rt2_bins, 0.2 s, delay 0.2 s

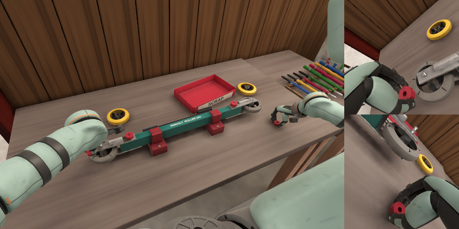R 423 -400 15, 0 0 -100, 100 -10 0, 18, tips 13 24 104, 19 54 105, 3 56 105. L 490 354 132, 0 0 -100, -94 -35 0, 19, tips 13 -23 104, 19 -56 105, 3 -55 105. Base. Camera 39 285 636, 67 -31 -67, -41 -91 1

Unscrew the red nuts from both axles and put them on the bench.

0 128 128 128 128 128 128 245 128 128 128 127 127 127 128 127 127 113 139 101 128 128 112 241 128 128 128 128 128 128 128 128 128 128 128 128
